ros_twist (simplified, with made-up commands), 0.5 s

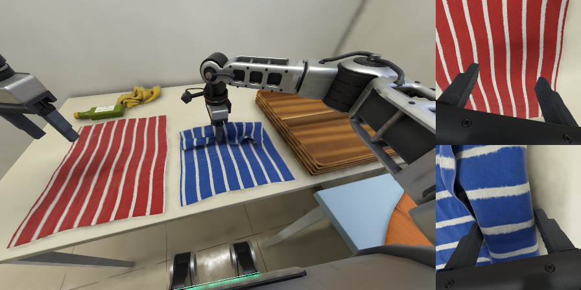R 494 -63 30, -1 0 -100, 100 9 -1, 66. L 398 310 162, 0 0 -100, 25 97 0, 74. Base. Head -9 49. Camera 117 -12 385, 65 -10 -75, -15 -99 0

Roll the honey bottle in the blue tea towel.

right_twist: {linear: {x: -0.011, y: 0.000, z: 0.001}, angular: {x: 0.00, y: 0.00, z: 0.00}}
right_gripper: {position: 0.062}
left_twist: {linear: {x: 0.000, y: 0.000, z: 0.000}, angular: {x: 0.00, y: 0.00, z: 0.00}}
left_gripper: {position: 0.074}
cmd_vel: {linear: {x: 0.000, y: 0.000}, angular: {z: 0.000}}
head: {pan: 0.00, tilt: 0.00}
